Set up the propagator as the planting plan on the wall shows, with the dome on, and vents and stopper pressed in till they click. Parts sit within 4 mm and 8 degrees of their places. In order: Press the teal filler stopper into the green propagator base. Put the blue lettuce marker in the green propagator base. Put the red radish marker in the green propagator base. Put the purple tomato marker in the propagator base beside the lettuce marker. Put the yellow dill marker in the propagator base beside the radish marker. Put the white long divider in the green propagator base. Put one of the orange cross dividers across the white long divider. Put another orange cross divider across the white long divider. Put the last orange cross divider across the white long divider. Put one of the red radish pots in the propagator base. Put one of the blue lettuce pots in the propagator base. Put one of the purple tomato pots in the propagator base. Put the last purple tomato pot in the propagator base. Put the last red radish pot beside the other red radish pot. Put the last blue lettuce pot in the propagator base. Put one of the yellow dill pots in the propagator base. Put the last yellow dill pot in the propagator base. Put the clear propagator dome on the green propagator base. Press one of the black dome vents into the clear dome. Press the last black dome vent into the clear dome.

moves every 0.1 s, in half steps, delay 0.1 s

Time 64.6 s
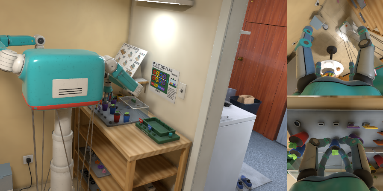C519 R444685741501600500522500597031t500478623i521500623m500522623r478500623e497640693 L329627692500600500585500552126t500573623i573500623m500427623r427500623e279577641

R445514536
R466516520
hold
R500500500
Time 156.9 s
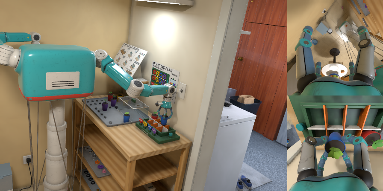C519 R559686688501600501521499598047t500470623i530500623m500530623r469500623e499625646 L311627721500600500585500552126t500573623i573500623m500427623r427500623e261577670

R500546500m498487496
R500534500m498487496
R500518500m498487496
Rm498487496
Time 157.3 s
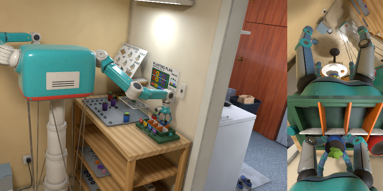C519 R560695688502600501521499598047t500470623i530500623m500530623r470500623e497629649 L311627721500600499585500552126t500573623i573500623m500427623r427500623e261577670

Rm498487496
Rm498487496
Rt500507498i491500498m499490498r511500497
R500500500t500502499i497500499m500497499r504500499
R500502500t500499500i501500500m500501500r499500500
Rt500498500i502500500m500502500r498500500
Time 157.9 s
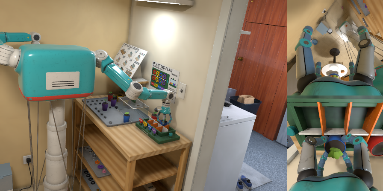C519 R560695688502600501521499598047t500470623i530500623m500531623r469500623e497629649 L311627721500600499585500552126t500573623i573500623m500427623r427500623e261577670

R500500500t500497500i503500500m500503500r497500500
R500498498t500496500i504500500m500504500r496500500
R500492498t500490500i510500500m500509500r490500500
R500468500r492500500
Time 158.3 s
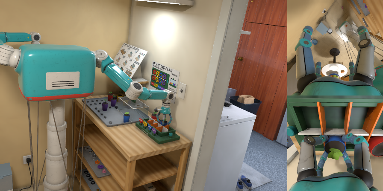C519 R559696688502600501521499598054t500467623i533500623m500534623r466500623e497629649 L311627721500600499585500552126t500573623i573500623m500427623r427500623e261577670

R499442502
R493420516500494500500m500503500
R484414535500488500500
R461434554500484500500
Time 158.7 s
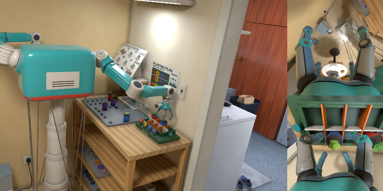C519 R559685689502600501519498598069t500458623i541500623m500541623r458500623e499625646 L311627721500600499585500552126t500573623i573500623m500427623r427500623e261577670

R440460570500482502500
R422484570500480502500
R413498566500480500500e489526505
R409504557500480500500e487528505
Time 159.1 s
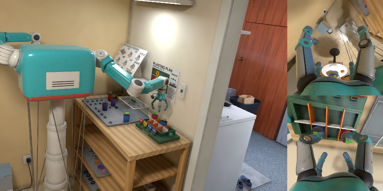C519 R546675703502600501505499600070t500458623i541500623m500542623r458500623e499624645 L311627721500600499585500552126t500573623i573500623m500427623r427500623e261577670

R408506553500480502500e488526509
R405506551500482502500
R405508551500482502500
R405508551500480502500
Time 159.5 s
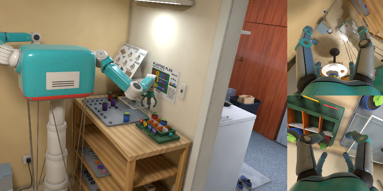C519 R526677715501600501491499600070t500458623i541500623m500542623r458500623e496630647 L311627721500600500585500552126t500573623i573500623m500427623r427500623e261577670

R405506551500480502500
R405502551500480502500
R405500551500480502500
R406500553500482500500e514506552
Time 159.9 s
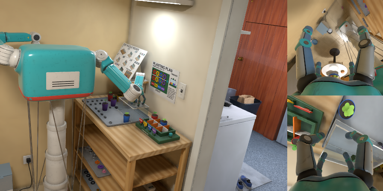C519 R505678726501600501476499597070t500458623i541500623m500542623r458500623e495635653 L311627721500600499585500552126t500573623i573500623m500427623r427500623e261577670

R406500555500482500500e529488561
R406500555499480502500e529484571
R406500555499480502500e528480582
R406500553500480502500e512494587
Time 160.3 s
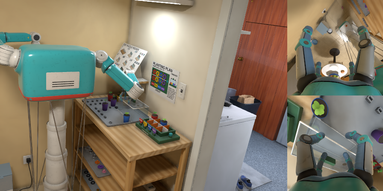C519 R487679736501600501464500593070t500458623i541500623m500542623r458500623e500634666 L311627721500600499585500552126t500573623i573500623m500427623r427500623e261577670

R406502555500480502500e502500594
R406504555500480502500e495498600
R408508555500482502500
R408512553500482502500
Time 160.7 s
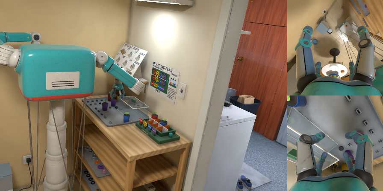C519 R463680750501600500449500586070t500458623i541500623m500542623r458500623e501632687 L311627721500600500585500552126t500573623i573500623m500427623r427500623e261577670

R411516550500484500500
R429522539500490500500
R451526526
R474516512
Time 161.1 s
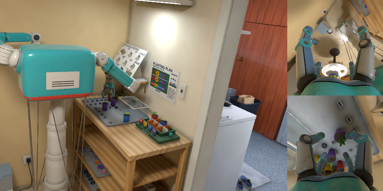C519 R445684760501600500440501580070t500458623i541500623m500542623r458500623e493638705 L311627721500600499585500552126t500573623i573500623m500427623r427500623e261577670

R492504502
hold
hold
hold
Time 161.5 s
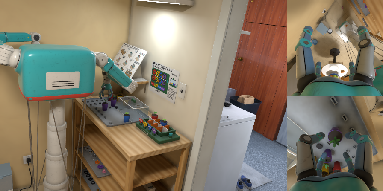C519 R442686762501600500440500580070t500458623i541500623m500542623r458500623e490640708 L311627721500600499585500552126t500573623i573500623m500427623r427500623e261577670

hold
R500516500t500505500i495500500m500495500r505500500
R500536500
R500548498t500505500m500495500r505500500
R500552498t500505500i495500500m500495500r505500500
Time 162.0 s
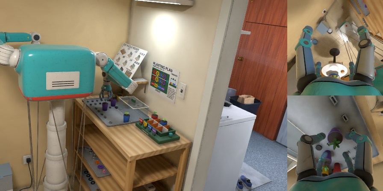C519 R442690762500600500440500580064t500461623i539500623m500539623r461500623e489641707 L311627721500600499585500552126t500573623i573500623m500427623r427500623e261577670

R500546498t500505500m500495500r505500500
R500534498500500502500t500505500i496500500m500495500r505500500
R500516500t500505500i496500500m500495500r505500500
R502504500t500505500i496500500m500495500r505500500
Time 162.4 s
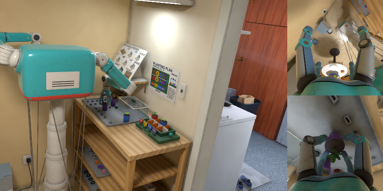C519 R442701762500600500440500580053t500467623i534500623m500534623r466500623e487644705 L311627721500600499585500552126t500573623i573500623m500427623r427500623e261577670

Rt500505500i496500500m500495500r505500500
Rt500499500i496500500m500501500r499500500
R501494498t500502499i498500500m500497499r503500499
R508472492t500506498i494500499m500491498r508500498
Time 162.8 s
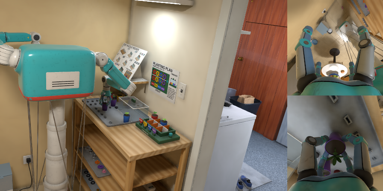C519 R442701762500600500440500580049t500469624i531500623m500532623r468500623e487644705 L311627721500600499585500552126t500573623i573500623m500427623r427500623e261577670

R521448483500502500500t500511497i489500497m500486496r514500496
R545440465500508500500t500511497i487500496m500485496r514500496
R565442446500514500500e549466439
R575446435500516500500e549464421
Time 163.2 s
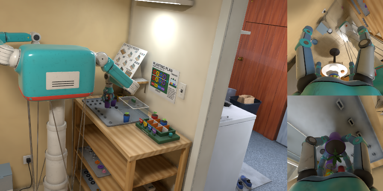C519 R449691757500600500443500582046t500471623i530500623m500530623r470500623e493640701 L311627721500600499585500552126t500573623i573500623m500427623r427500623e261577670

R578452432500516500500
R578458430500518498500
R576460429500518498500
R575462427500518500500
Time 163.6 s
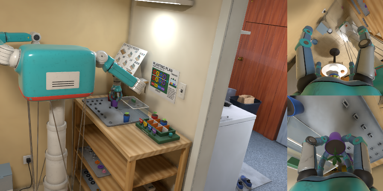C519 R465682742500600500454500589046t500471623i530500623m500530623r470500623e503631682 L311627721500600499585500552126t500573623i573500623m500427623r427500623e261577670

R575464425500518500500
R574468423500518498500e499460393
R574470423500518498500e480478392
R574472421498518500500e463496394
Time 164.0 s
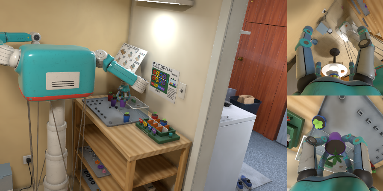C519 R479675727500600501465500594046t500471623i530500623m500530623r470500623e506621659 L311627721500600499585500552126t500573623i573500623m500427623r427500623e261577670

R574476421498518500500e448512401
R576480420500518498500e438522414
R576484422500518498500e446510427
R579486424498518499500e454506443
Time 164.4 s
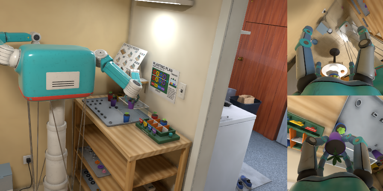C519 R498670708500600501479499598046t500471623i530500623m500530623r470500623e495622637 L311627721500600499585500552126t500573623i573500623m500427623r427500623e261577670

R581488425498518500500e458504454
R583492427500518500500e464510468
R584494429500518498500e474504475
R587496432500518498500e486506491
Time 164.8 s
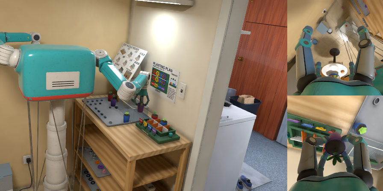C519 R516668692500600501493499600046t500471623i530500623m500530623r470500623e486624627 L311627721500600499585500552126t500573623i573500623m500427623r427500623e261577670

R592498437498518499500e497508503
R594504445498518500500e511500510
R598506452500518500500e524488515
R602508461500518498500
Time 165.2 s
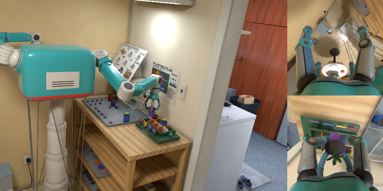C519 R536669679499600500507500600046t500471623i530500623m500530623r470500623e485624626 L311627721500600500585500552126t500573623i573500623m500427623r427500623e261577670

R605512473500516498500
R604522490500514498500
R601530501500514498500e552508580
R578536506498508499500e539516577
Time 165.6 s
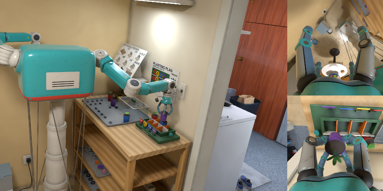C519 R559673675500600501519500598046t500471623i530500623m500530623r470500623e494621635 L311627721500600500585500552126t500573623i573500623m500427623r427500623e261577670

R547538509
R522522507
R507506503
hold
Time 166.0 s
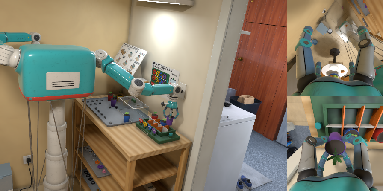C519 R568680676500600500521500598046t500471623i530500623m500530623r470500623e501623647 L311627721500600499585500552126t500573623i573500623m500427623r427500623e261577670

hold
hold
hold
R500518498502500500500
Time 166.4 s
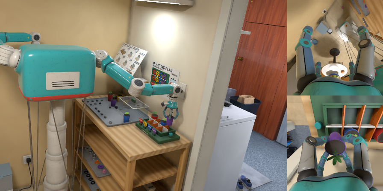C519 R568680676500600500521500598046t500471623i530500623m500530623r470500623e501623647 L311627721500600499585500552126t500573623i573500623m500427623r427500623e261577670

R499538496504500499500
R499552496504500499500
R500554498
R498548500
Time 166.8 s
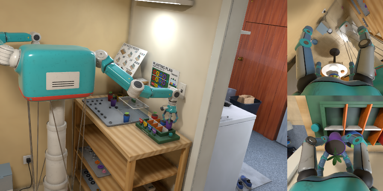C519 R568689676500600502521498598046t500471623i530500623m500530623r470500623e500626649 L311627721500600500585500552126t500573623i573500623m500427623r427500623e261577670

R500536500
R500518500
hold
R500498500
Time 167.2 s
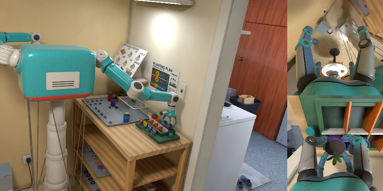C519 R568695676501600502521498598046t500471623i530500623m500530623r470500623e499629652 L311627721500600499585500552126t500573623i573500623m500427623r427500623e261577670

hold
Rt500507498i490500497m499489497r510500497
R500500500t500502499i497500499m500496499r503500499
Rt500499500i501500500m500501500r499500500
Rt500498500i502500500m500502500r498500500
Rt500497500i503500500m500503500r497500500
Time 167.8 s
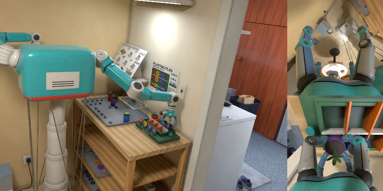C519 R568695676501600502521498598049t500469623i531500623m500532623r468500623e499629652 L311627721500600500585500552126t500573623i573500623m500427623r427500623e261577670

R500498500t500496500i504500500m500504500r496500500
R500492500t500490500i510500500m500510500r490500500
R500468500t500491500
R498442500
R495418512500496500500
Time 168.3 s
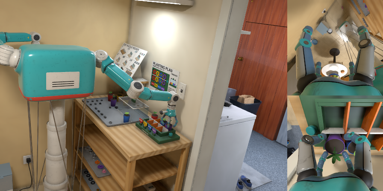C519 R568693676501600502521498598065t500460623i539500623m500539623r461500623e499628651 L311627721500600499585500552126t500573623i573500623m500427623r427500623e261577670

R487406530500490500500
R474416555498486500500
R462436573498484499500
R448460582498484500500
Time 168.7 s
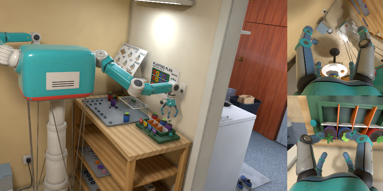C519 R564675682501600501515499599071t500458623i542500623m500542623r458500623e500623646 L311627721500600500585500552126t500573623i573500623m500427623r427500623e261577670

R435478583500484500500e495520514
R429488583500482500500
R422496578500482500500
R419500575500484500500
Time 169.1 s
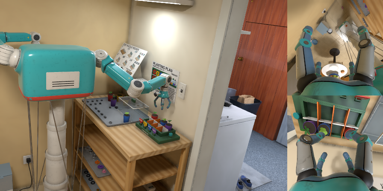C519 R551669700502600500502500600071t500458623i542500623m500542623r458500623e499626648 L311627721500600500585500552126t500573623i573500623m500427623r427500623e261577670

R416502571498484500500
R415502567498482500500
R413504568500482500500e502514524
R413504566500484500500e508504525
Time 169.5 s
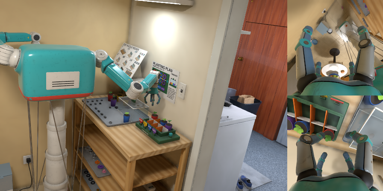C519 R532670716503600499489501599071t500458623i542500623m500542623r458500623e498630652 L311627721500600499585500552126t500573623i573500623m500427623r427500623e261577670

R412504564500484500500e515492529
R410504564500484500500e517490537
R410504564500482500500e521486546
R412504564500482500500e520488557
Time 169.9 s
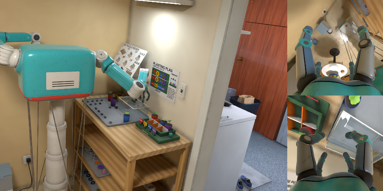C519 R515671728504600499478502598071t500458623i542500623m500542623r458500623e501630659 L311627721500600500585500552126t500573623i573500623m500427623r427500623e261577670

R412504564500484500500e520486567
R413504566500484500500e518480578
R415504567500482500500e518472586
R416506571498482500500e506484595
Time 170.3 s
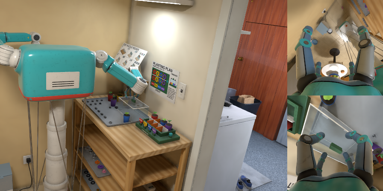C519 R493672744505600499464503593071t500458623i542500623m500542623r458500623e505626674 L311627721500600500585500552126t500573623i573500623m500427623r427500623e261577670

R419508575498484500500
R426510579500484500500
R431512582500482500500
R438516587500482500500
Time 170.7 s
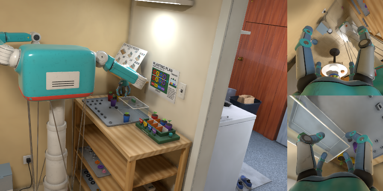C519 R476674761506600498453504588071t500458623i542500623m500542623r458500623e504625696 L311627721500600500585500552126t500573623i573500623m500427623r427500623e261577670

R444520591500482500500
R452526594500486500500
R460530592502488500500
R470536573
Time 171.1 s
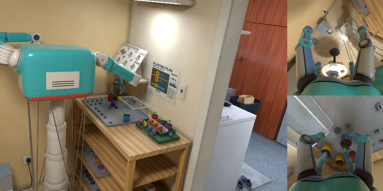C519 R464679781507600498443506582071t500458623i542500623m500542623r458500623e493628717 L311627721500600500585500552126t500573623i573500623m500427623r427500623e261577670

R480534548
R491520523
hold
R502498500
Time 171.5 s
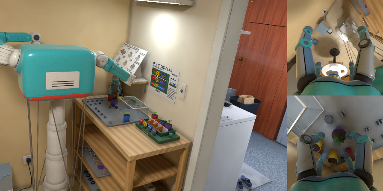C519 R459686793507600499441505580071t500458623i542500623m500542623r458500623e484631726 L311627721500600499585500552126t500573623i573500623m500427623r427500623e261577670

R501498498500498500500
hold
R500496500500500500500
R500498498t500504500i496500500m500496500r504500500
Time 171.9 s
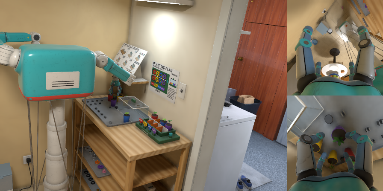C519 R459686793507600499440505580071t500458623i542500623m500542623r458500623e484631726 L311627721500600499585500552126t500573623i573500623m500427623r427500623e261577670

R497514495501500506500t500505500i495500500m500495500r505500500
R492532492502500510500t500505500m500495500r505500500
R490544492500500510500t500505500i495500500m500495500r505500500
R490550492500500508500t500505500i495500500m500495500r505500500
